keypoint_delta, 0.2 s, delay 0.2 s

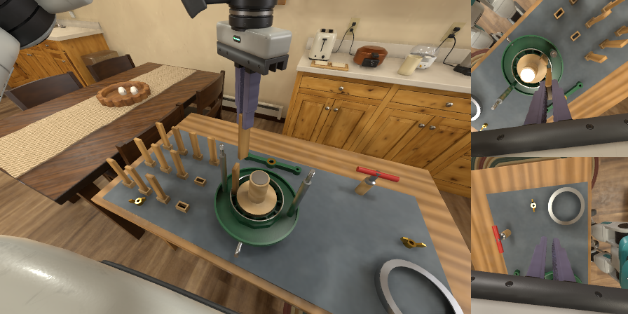R 406 208 119, 0 100 0, -62 0 -79, 12. L 21 203 310, -1 100 1, -57 -1 82, 10. Base. Head 17 46. Camera 521, 0 72 70, 100 0 0

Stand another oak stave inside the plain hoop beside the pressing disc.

R500500501 L500585499508500490498499508
